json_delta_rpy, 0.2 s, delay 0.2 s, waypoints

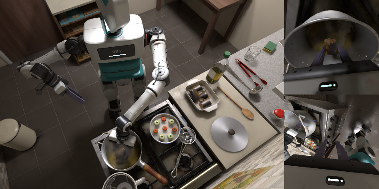R 344 -239 1103, 20 46 -86, -84 -38 -40, 40. L 653 -56 959, 36 -18 -92, 44 90 0, 52. Base. Camera 846 41 1978, -48 7 -88, 16 99 -1

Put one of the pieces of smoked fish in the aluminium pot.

{"right": {"position": {"x": 0.7, "y": 0.6, "z": 0.2}}, "left": {"position": {"x": -0.1, "y": 0.5, "z": -13.2}, "rotation": {"roll": 0.0, "pitch": -0.2, "yaw": 0.0}, "grip": 0.40}}
